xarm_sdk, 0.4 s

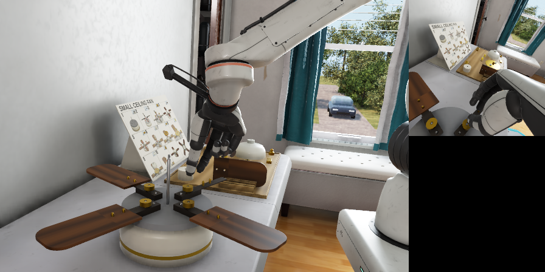R 534 -90 168, 30 -5 -95, -19 -98 0, 19, tips 21 46 177, 34 86 177, 8 86 177, -14 57 94, -30 56 84. Base. Camera 439 729 432, 9 -97 -23, -99 -10 5
arm.set_servo_cartesian([534.3, -90.2, 167.6, -179.8, -17.8, -10.9])
arm.set_gripper_position(115)
arm.move_thumb(21.4, 46.3, 176.7)
arm.move_index(33.6, 86.2, 177.5)
arm.move_middle(8.3, 86.1, 177.5)
arm.move_ring(-13.8, 57.1, 93.9)
arm.move_little(-30.0, 55.6, 84.4)
base.move(0.0, 0.0, 0.0)

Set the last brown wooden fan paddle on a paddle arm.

arm.set_servo_cartesian([559.8, -119.1, 153.0, -180.1, -19.4, -10.7])
arm.move_thumb(21.4, 45.7, 176.7)
arm.move_index(33.6, 85.7, 177.2)
arm.move_little(-30.5, 55.6, 84.8)
base.move(0.0, -0.1, 0.0)
